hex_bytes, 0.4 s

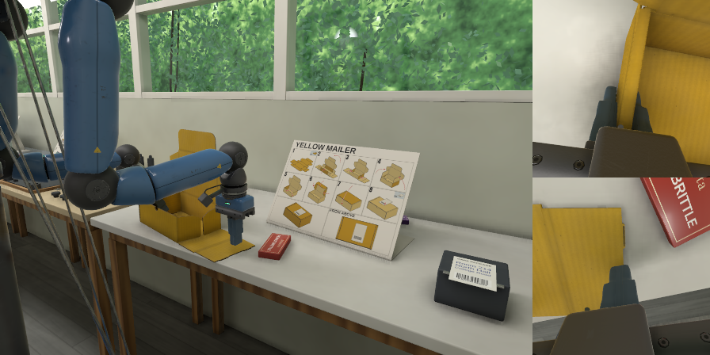R -77 364 835, 2 100 3, 80 0 -60, 0. L -358 375 1117, 34 88 34, 70 0 -71, 13. Base. Camera 405, 0 23 97, 100 -1 0

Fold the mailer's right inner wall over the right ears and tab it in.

7E58CB8627F679C981FFF800800800800800800F3D800800800
